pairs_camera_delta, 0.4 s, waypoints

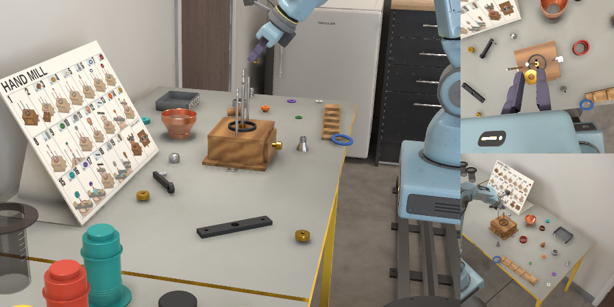R 59 -228 1497, -58 69 43, 28 -33 90, 21. Base. Camera 1312, 2 -94 -35

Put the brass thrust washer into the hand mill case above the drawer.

position x=-5 y=+5 z=-4 rotation rx=+0.0 ry=-1.5 rz=-0.6 grip=-20
